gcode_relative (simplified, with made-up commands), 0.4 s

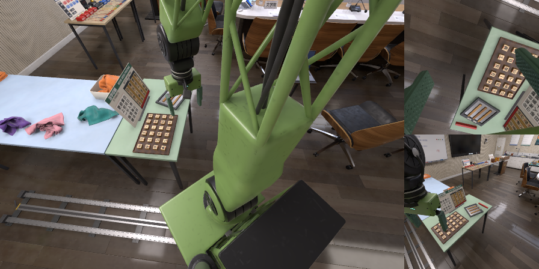R 391 -44 494, 0 0 -100, 12 99 0, 104. Base. Camera -1 154 933, 47 -33 -82, -57 -82 0

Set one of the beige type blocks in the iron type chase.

G91 G1 X-0.2 Y-0.1 Z-41.5
